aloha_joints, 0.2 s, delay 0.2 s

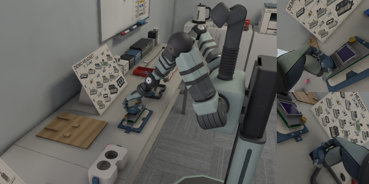R joints 138 41 49 133 51 14 -17, 448 -160 65, -1 1 -100, 98 20 -1, 44, tips 13 11 105, 17 67 106, 3 69 105, -11 64 102. L joints 153 -2 39 124 38 -1 30, 456 68 84, -2 -2 -100, -99 -16 2, 44, tips 13 -9 104, 17 -64 105, 3 -66 105, -11 -62 102. Torso joints 560. Base. Camera 46 1076 752, 31 -83 -47, -93 -37 3
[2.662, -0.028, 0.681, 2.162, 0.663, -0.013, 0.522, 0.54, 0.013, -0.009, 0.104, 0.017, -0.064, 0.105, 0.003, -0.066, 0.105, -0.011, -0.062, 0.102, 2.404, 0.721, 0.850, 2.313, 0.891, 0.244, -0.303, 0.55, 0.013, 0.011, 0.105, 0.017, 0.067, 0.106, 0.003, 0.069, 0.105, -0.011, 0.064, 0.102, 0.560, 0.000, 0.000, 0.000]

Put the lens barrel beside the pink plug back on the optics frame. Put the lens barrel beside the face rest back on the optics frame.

[2.670, -0.066, 0.692, 2.187, 0.689, 0.020, 0.561, 0.36, 0.013, -0.027, 0.102, 0.017, -0.056, 0.104, 0.003, -0.062, 0.104, -0.010, -0.060, 0.102, 2.404, 0.719, 0.851, 2.314, 0.891, 0.243, -0.301, 0.37, 0.013, 0.028, 0.102, 0.017, 0.057, 0.105, 0.003, 0.065, 0.105, -0.010, 0.062, 0.102, 0.560, 0.000, 0.000, 0.000]
